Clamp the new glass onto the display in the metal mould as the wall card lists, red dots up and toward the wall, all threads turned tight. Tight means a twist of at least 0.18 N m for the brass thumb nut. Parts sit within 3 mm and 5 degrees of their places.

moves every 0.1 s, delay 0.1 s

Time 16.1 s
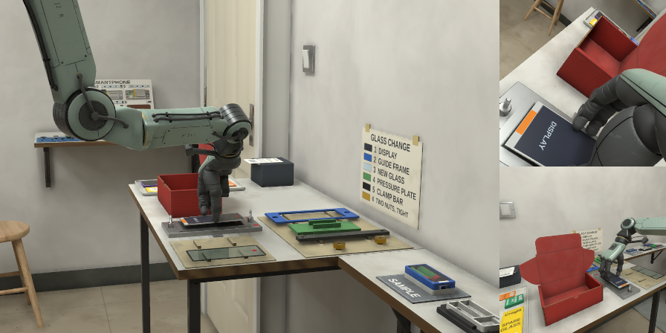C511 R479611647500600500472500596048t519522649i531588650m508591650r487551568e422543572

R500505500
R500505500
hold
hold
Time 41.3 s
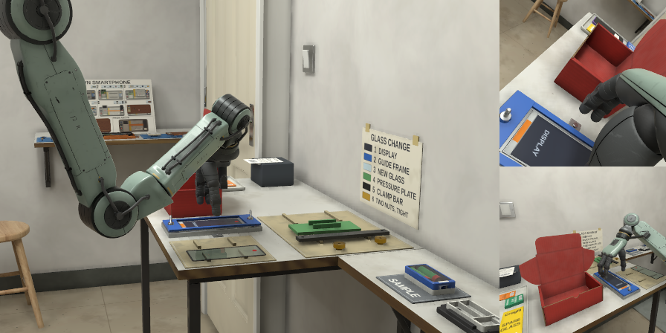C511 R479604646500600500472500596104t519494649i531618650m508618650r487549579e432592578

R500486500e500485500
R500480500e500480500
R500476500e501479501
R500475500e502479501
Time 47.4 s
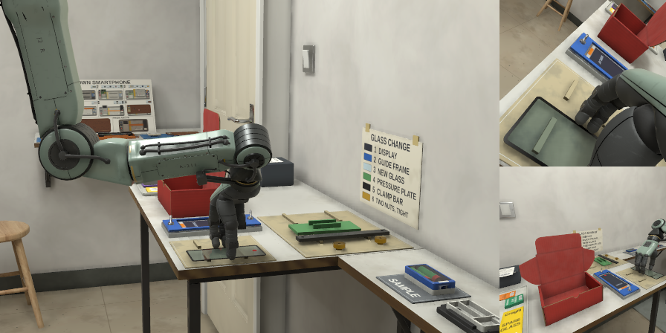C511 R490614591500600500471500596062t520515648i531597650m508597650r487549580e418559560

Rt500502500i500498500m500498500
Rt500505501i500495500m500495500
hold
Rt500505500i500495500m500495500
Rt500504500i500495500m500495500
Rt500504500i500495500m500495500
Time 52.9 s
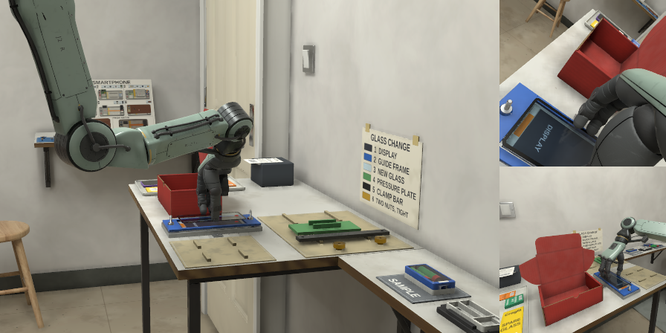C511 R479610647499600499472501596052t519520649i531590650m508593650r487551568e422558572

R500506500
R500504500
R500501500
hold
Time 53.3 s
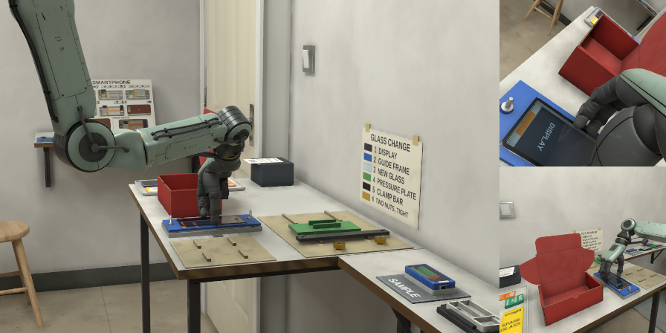C511 R479612647499600499472501596052t519520649i531590650m508593650r487551568e422558572

hold
R500499500
R500498500
hold
R500501500
hold
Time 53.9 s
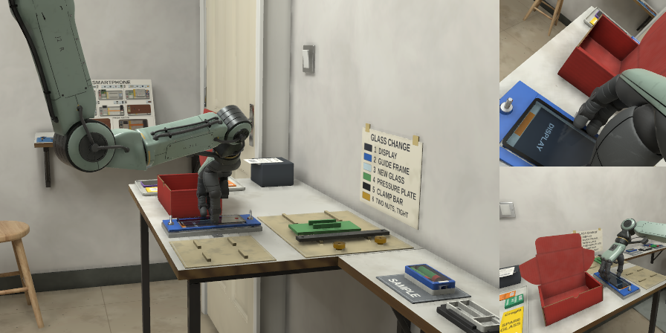C511 R479611647500600499472501596052t519520649i531590650m508593650r487551568e422558572

hold
hold
Rt501509499i500496500m500495499
Rt501502500i500502500m500500499r500499505
Rt500495500i500508500m500505500r500498510
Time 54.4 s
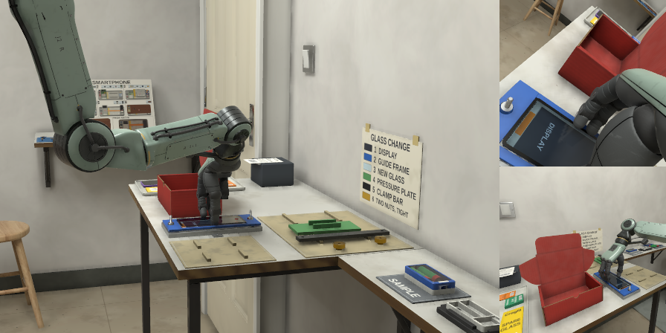C511 R479612647500600499472501596052t519520649i531590650m508593650r487550569e422558572

Rt500493500i500509500m500506500r500499509
Rt500492500i500508500m500506500r500499507
Ri500503500m500503500
Rt500498500
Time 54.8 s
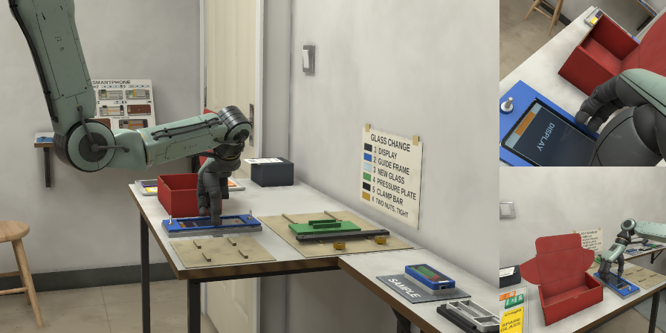C511 R479611647500600499472501596067t519513649i531599650m508600650r487548579e422558572

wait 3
R500498500
R500495500
R500491500
R500488500
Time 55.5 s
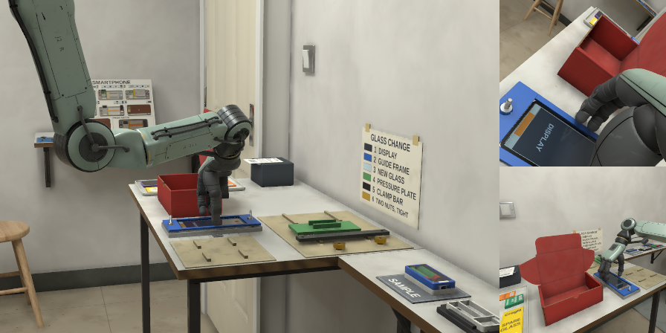C511 R479610647500600499472501596068t519513649i531599650m508600650r487548580e422558572

R500488500
R500490500
R500493500
hold
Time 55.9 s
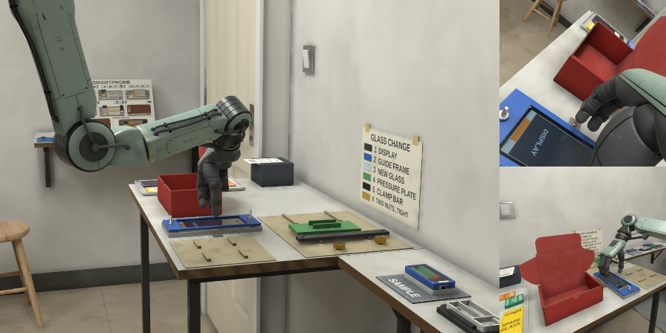C511 R479605647500600499472501596068t519513649i531599650m508600650r487548580e422558572

hold
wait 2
R500499500
Re501506501
Re501510501
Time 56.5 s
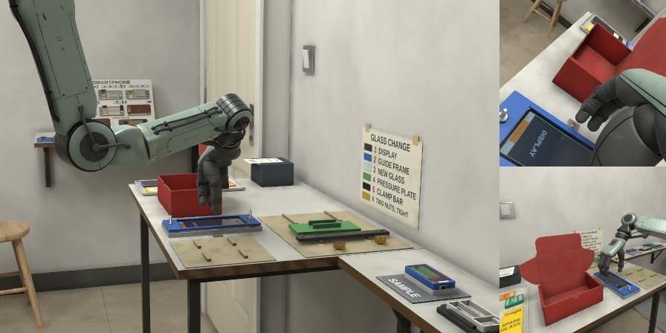C511 R479604647500600499472501596068t519513649i531599650m508600650r487548580e423559572

Re502512501
Re502512502
Re503515502
Re503517502
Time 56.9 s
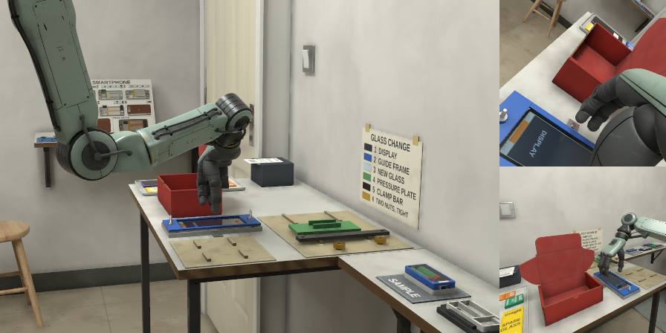C511 R479605647500600499472501596068t519513649i531599650m508600650r487548580e423564573

R500499500e504518503
Re505518503
Re505518504
Re505518504
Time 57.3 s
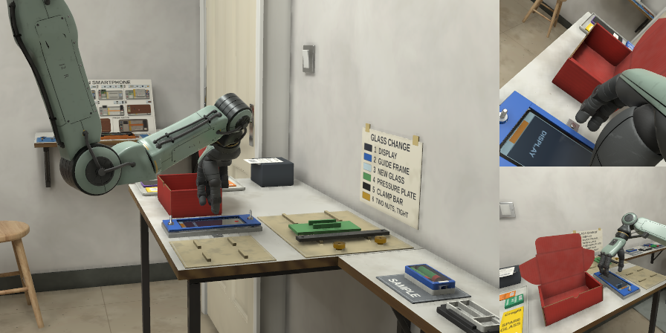C511 R479604647500600499472501596068t519513649i531599650m508600650r487548580e425573574

Re506518504
Re506518504
Re507518504
Re507517505
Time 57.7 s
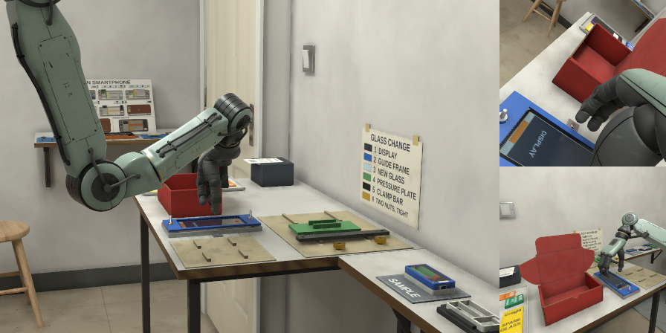C511 R479604647500600499472501596068t519513649i531599650m508600650r487548580e428581576

R500501500e506515504
Re505513504
Re505510503
Re504508503
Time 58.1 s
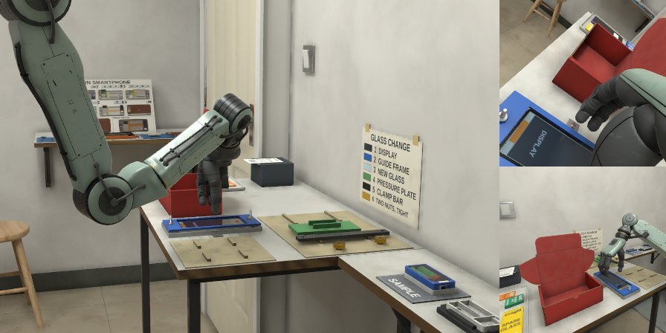C511 R479604647500600499472501596068t519513649i531599650m508600650r487548580e430587577

hold
R500501500e501504501
hold
hold
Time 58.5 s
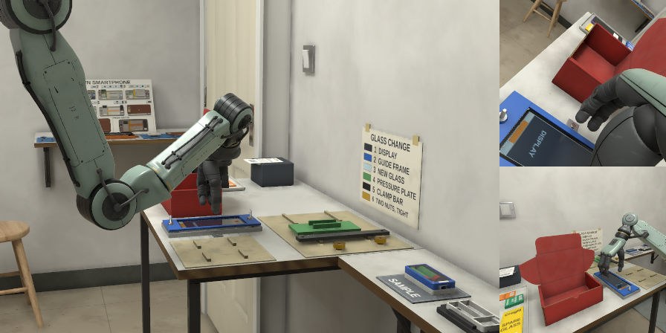C511 R479605647500600499472501596068t519513649i531599650m508600650r487548580e431589578

hold
hold
R508495499t500503500i500498500m500498500
R517489498501501500500t500505500i500495500m500495500
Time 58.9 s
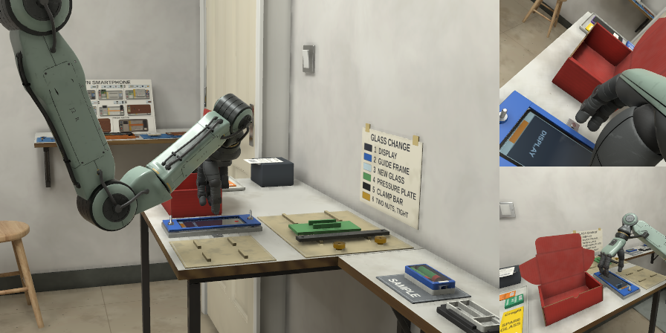C511 R481604647500600499472501596067t519513649i531599650m508599650r487548580e432588578

R529489496t500505500i500495500
R539492495t500504500i500495500m500495500
R546494495t500504500i500496500m500495500
R549497494500501499500t500504500
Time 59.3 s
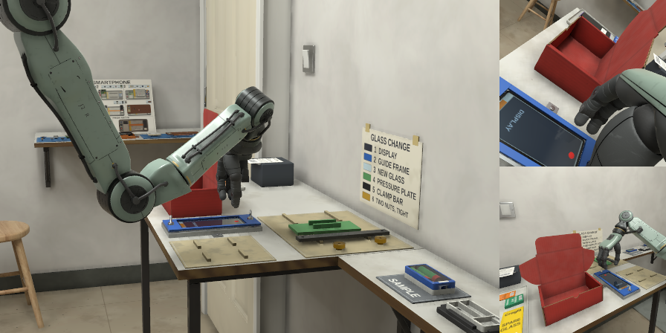C511 R497600645499600500473500596055t519519649i531593650m508593650r487548580e444583581

R551498494t500502500m500499500
R551499494500501499500t500506499i500496499m500497499r500500497
R551501494t500500499i500499500m499500500r500500501
R551503494500501499500t500499500m500500501r500500501
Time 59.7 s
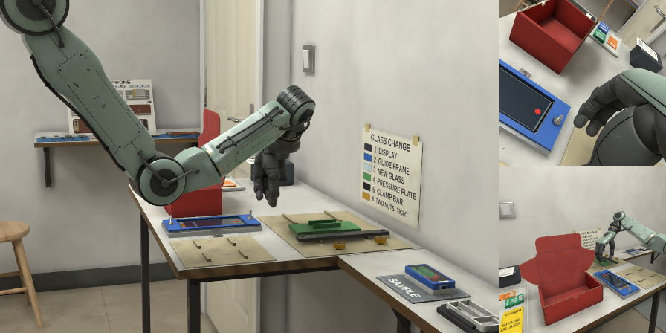C511 R520600642499600500474500597047t519523648i531589649m508590649r487548578e460574583

R550504494500502499500t500498501m500501501
R547506494i500501500
R541507495
R534509496
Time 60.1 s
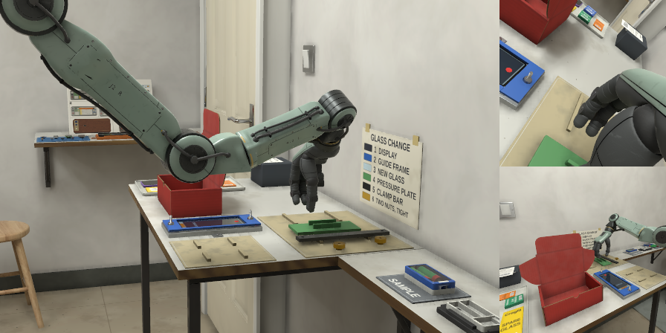C511 R541602639499600500475500597050t519521649i531591650m508591650r487548580e474562584

R523510497500501499500
R513510499
R506506500
hold
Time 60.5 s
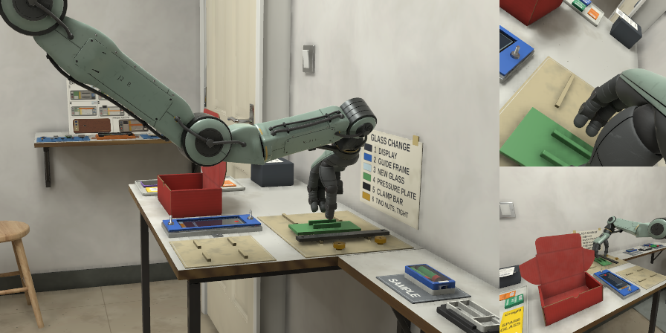C511 R548606638499600500476500597050t519521649i531591650m508591650r487548580e479556584

hold
hold
R500505501
R500510501
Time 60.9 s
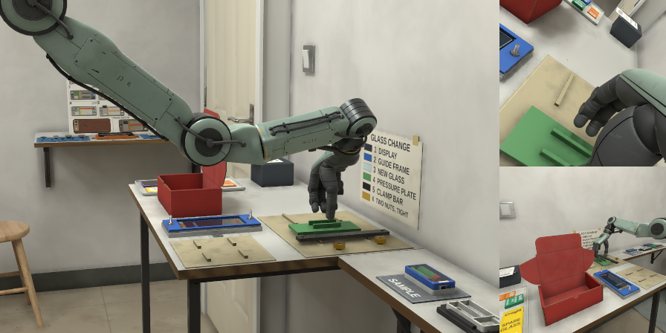C511 R548607639500600500476500597050t519521649i531591650m508591650r487548580e479557584

R500511500
R500510500
R500508500
R500506500
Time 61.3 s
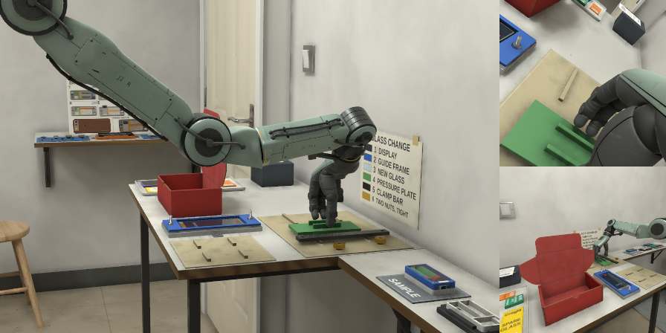C511 R548611639500600500476500597050t519521649i531591650m508591650r487548580e479557584

hold
R500501500
Rt500503500i500498500m500498500
Rt500507500i500495500m500494500
Rt500510500i500492500m500491500
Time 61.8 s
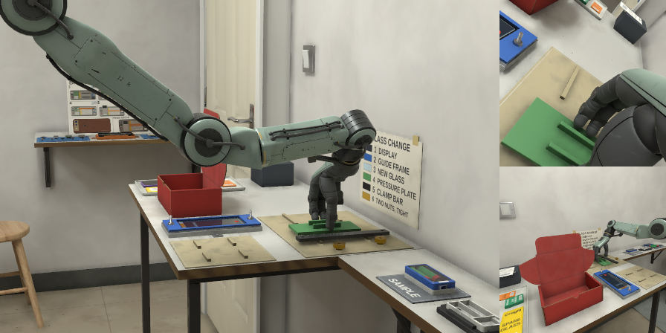C511 R548612639500600500476500597048t519523649i531590650m508590650r487548580e479557584

Rt500511500i500490500m500489500
Rt500512500i500489500m500489500
Rt500502499i500499500m500498499
Rt501508498i499498499m500497498r500500499
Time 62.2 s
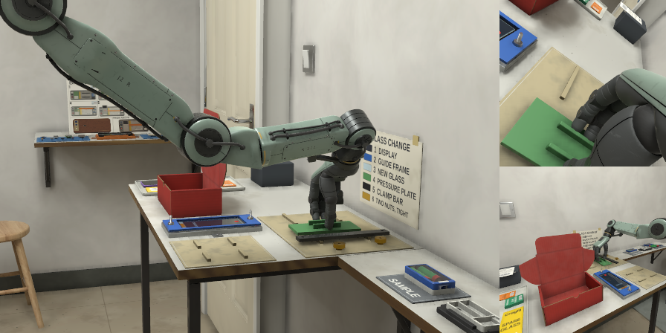C511 R548612639500600500476500597034t519529650i531582651m508582651r487548580e479557584

Rt501515495i499497498m500495496r500500496
Rt502518495i499494498m499492497
Rt501516496i499493498r500500496
Rt501516496i499492498m499491497r500500497
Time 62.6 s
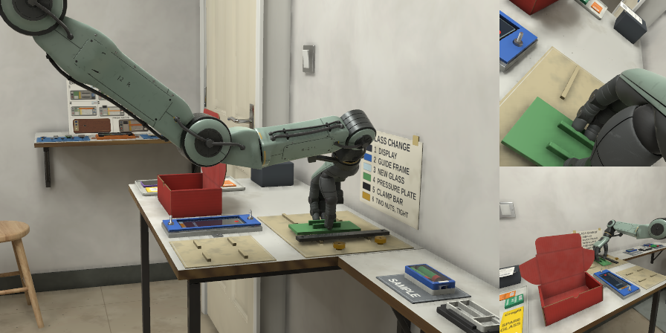C511 R548612639500600500476500597033t520531649i531583650m508583650r487548576e479557584

R500499500r500500497
R500497500r500500497
R500494500r500501497
R500491500
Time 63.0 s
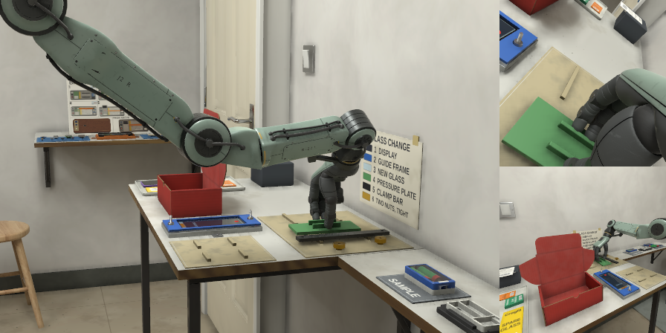C511 R548611639500600500476500597033t520531649i531583650m508583650r487549572e479557584

R500488500r500501497
R500487500
R500491500
Rt500516496r500501498
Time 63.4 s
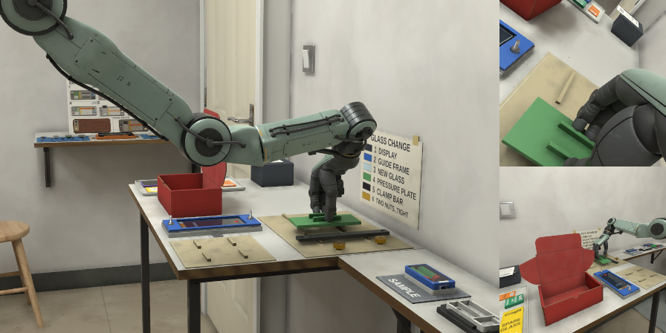C511 R548607639500600500476500597033t520531649i531583650m508583650r487550569e479557584

hold
hold
R500490500
R497480500
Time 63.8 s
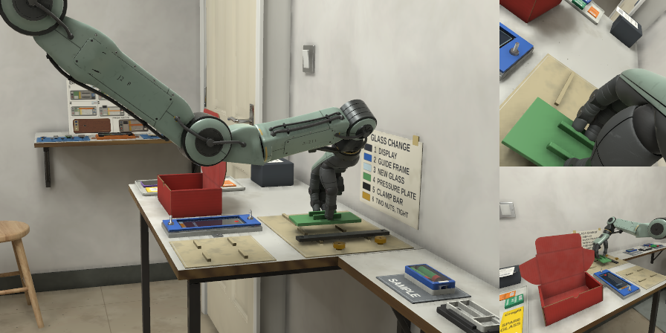C511 R548606639499600500476500597033t519531649i531583650m508583650r487551567e479556584

R484479502
R470484503500499500500
R460489504
R455492505500499500500
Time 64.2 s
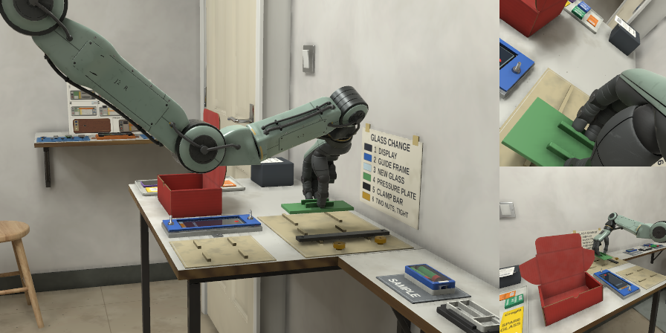C511 R539598640501600500476500597033t519531649i531583650m508583650r487551567e471565584

R452496506
R451498506500499501500
R449499505
R449500506499498501500
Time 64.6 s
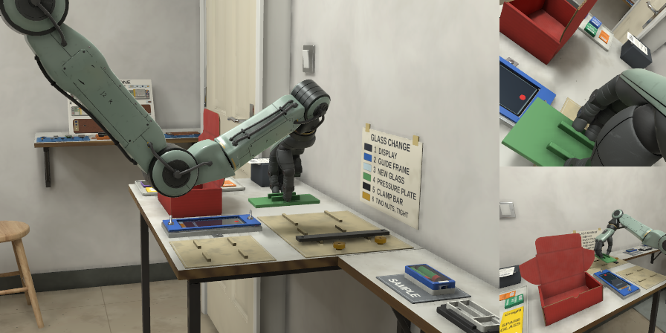C511 R518596642501600500475500597033t519531649i531583650m508583650r487551567e456576583

R450501506
R450503505
R450506505500499501500
R450508506
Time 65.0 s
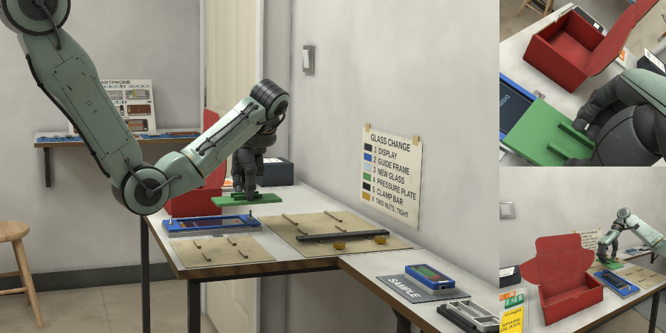C511 R495597645501600500473501596033t519531649i531583650m508583650r487551567e441584581

R460513505500499501500
R474519503
R488520501
R497517500
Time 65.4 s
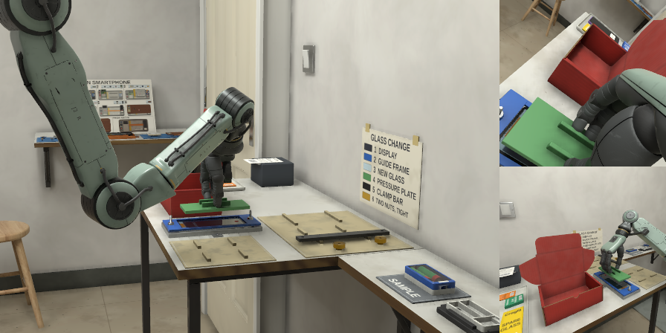C511 R480604646501600499472501596033t519531649i531583650m508583650r487551567e430589577

R500510500
hold
hold
hold
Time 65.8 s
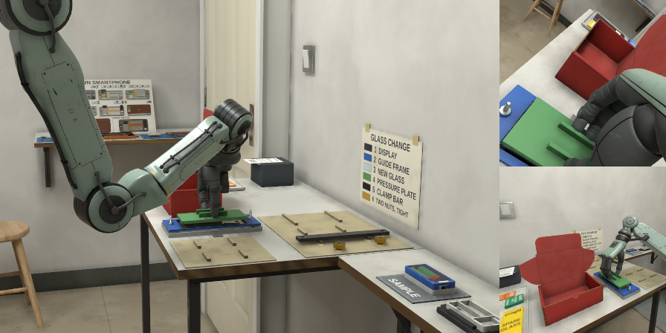C511 R480607647500600500472501596033t519531649i531583650m508583650r487551567e429589577

hold
R500500500
R499500500500499500500
R499501500
R500502500
R500504500
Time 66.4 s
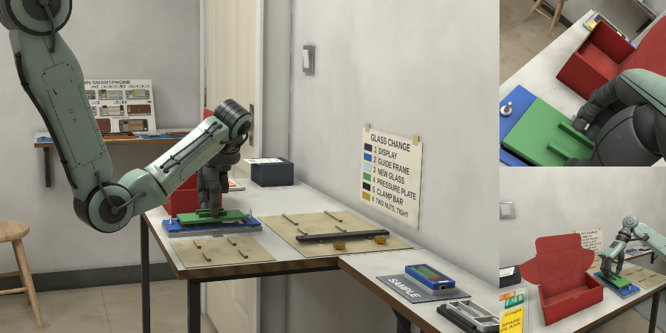C511 R479608647500600500471500596033t519531649i531583650m508583650r487551567e429589577

R500505500
R500505500
R500504500
R500503499
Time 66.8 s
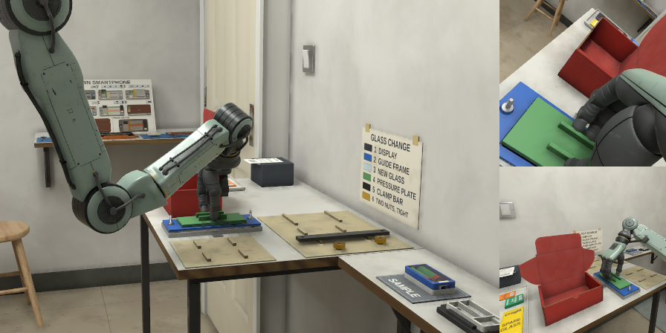C511 R479610647500600499471501596033t519531649i531583650m508583650r487551567e429590576

R500502499
hold
R500500500
hold
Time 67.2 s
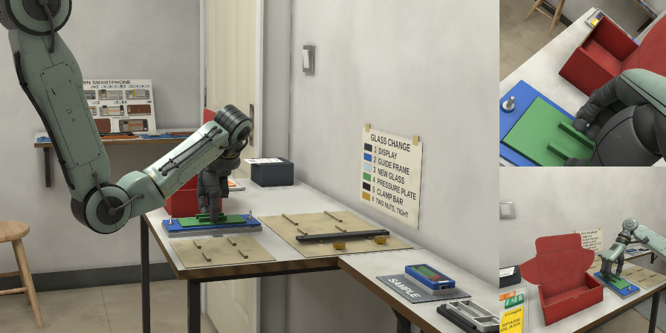C511 R479611647500600499471501596033t519531649i531583650m508583650r487551567e428590576

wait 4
Rt500514497m500492498r500501500
Rt500506499i500497499m500496499
Rt500499500i500501500m499500500r500499500
Rm500501500r500499500
Ri500501500m500501500
Rt500499500i500501500m500501500
Rt500498500i500502500m500502500
Rt500494500i500505500m500505500r500500502
Rt500494500m500506500r500499506
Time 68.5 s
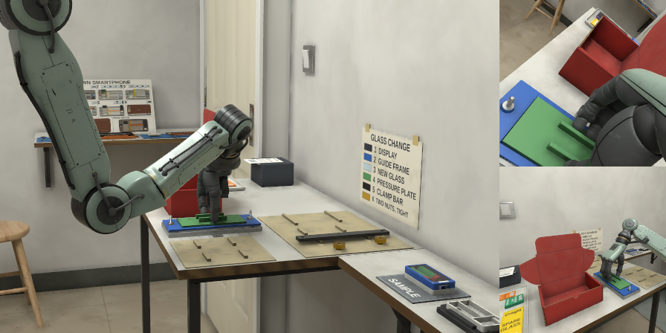C511 R479611647500600500471501596038t519528649i531586650m508585650r487550567e428590576

Rt500494500i500502500m501504500r500498509
Rt501498500r500498508
Rt501501500r500499506
hold
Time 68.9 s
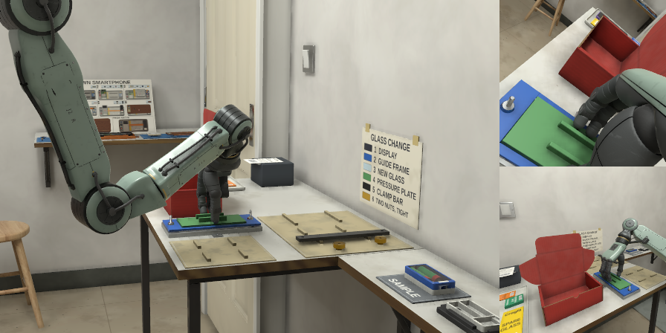C511 R480611646500600500471500596048t519522649i531589650m508590650r487548577e428590576

R500498500t500501500
R500495500r500500501
R500492500m500499500
R500490500
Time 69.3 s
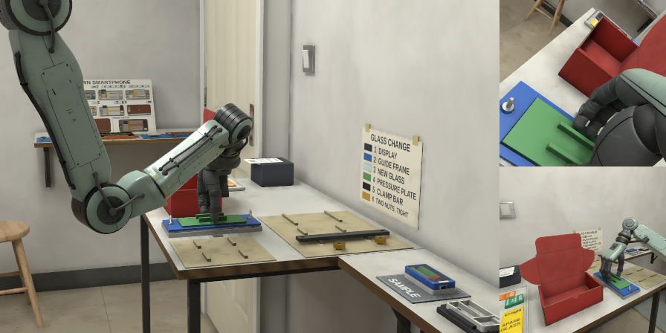C511 R479609646500600500471500596047t520523649i531589650m509590650r487548579e429589576

R500490500
R500491500
R500494500
hold
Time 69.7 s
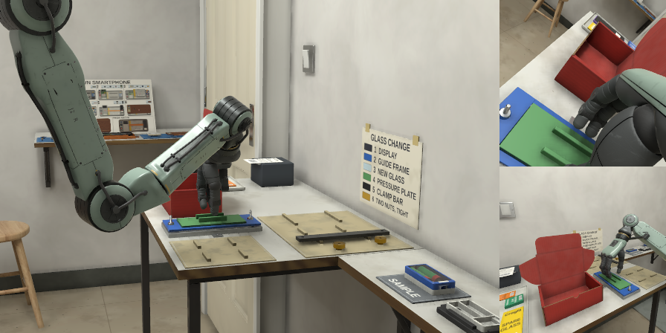C511 R479605647500600500471500596046t520523649i531589650m508589650r487548580e430589577

hold
R508494498t500501500m500499500
R517489495t500504500i500497500m500496500
R529489491t500505500i500496500m500495500
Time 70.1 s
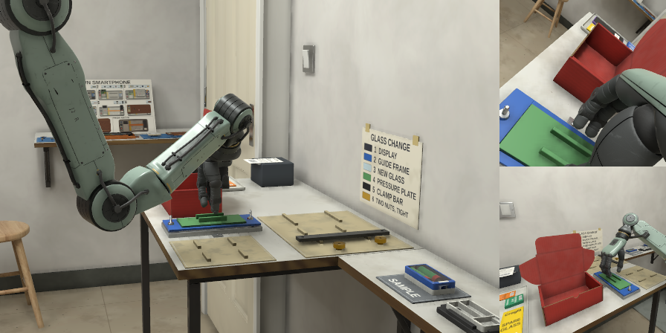C511 R482603646500600500471501596045t520524649i531589650m508588650r487548580e434588578

R539491488t500505500i500496500m500495500
R546493486t499500500i500499500m499500500
R550496486500500500500t500504499i500499500m500498499r500500499
R551498485t500501500m500499500r500501500
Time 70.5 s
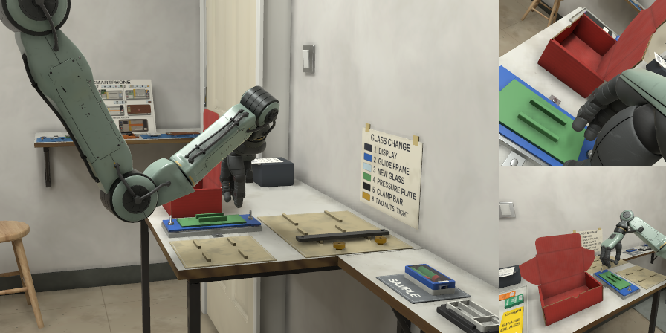C511 R500600640500600500471500596037t519528649i531585650m508584650r487548580e448582580

R551499485m500499500
R551500485t500506499i500497500m500497500r500500499
R550501485t499500500i500500501m500499500r500500501
R550502485t500502500i500500501
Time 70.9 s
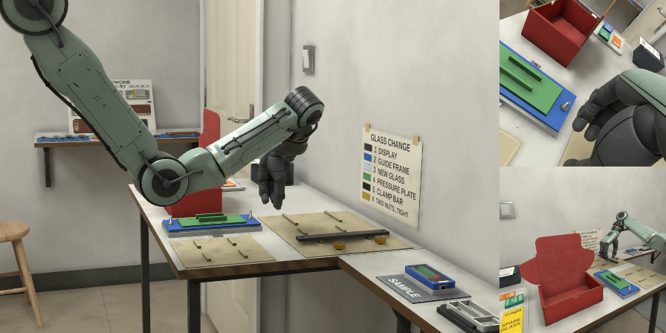C511 R523599633499600500471500596031t520532648i531583650m508582649r487549579e464572579

R550503485500500499500t500497500i500499500m500501500r500500501
R546505487t500498500
R541506489
R536508490
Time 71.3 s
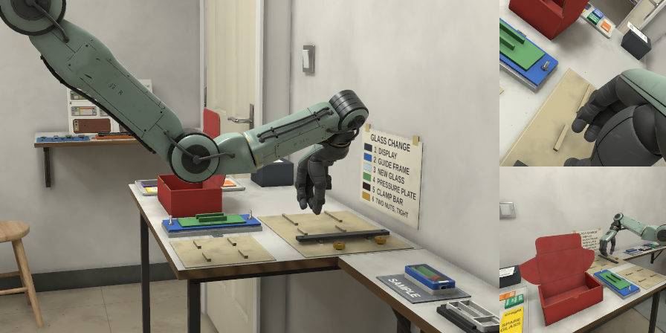C511 R544601627499600500471500596033t519530648i531582650m508582649r487549580e479559578

R531510491
R524512493
R514514496
R505514499
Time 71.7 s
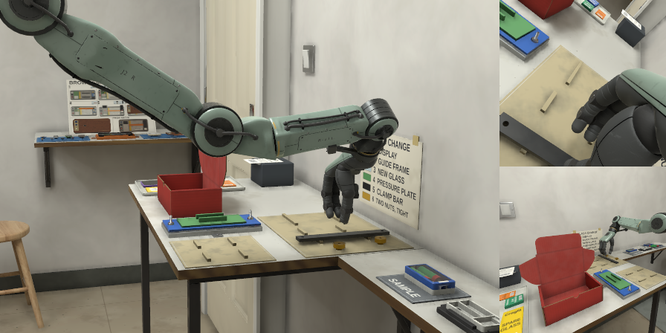C511 R557606623499600500471500596033t519530648i531582650m508582649r487549580e487548577

R501508501
hold
hold
hold
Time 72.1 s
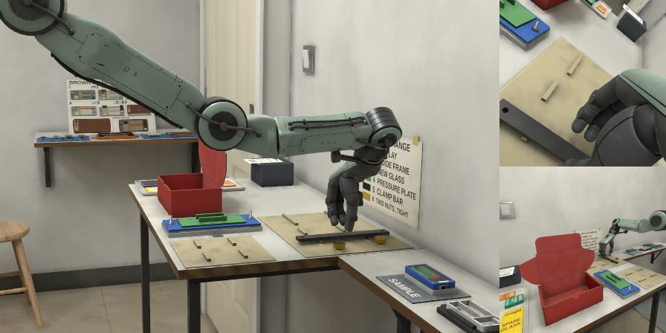C511 R557609623500600500471500596033t519530648i531582650m508582649r487549580e487548577

R499505500
R499509499
R500510499
R500510500
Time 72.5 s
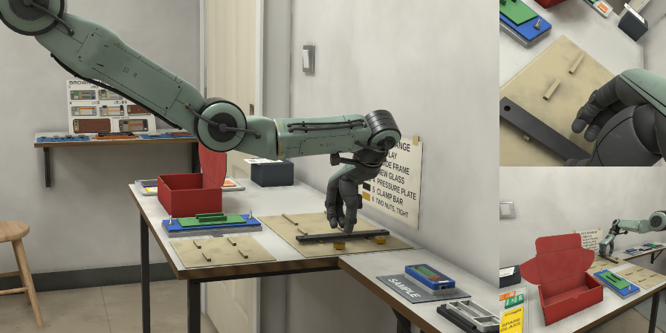C511 R557612623500600500471500596033t519530648i531582650m508582649r487549580e487548577

R500508500
R500505500
R500502500
hold
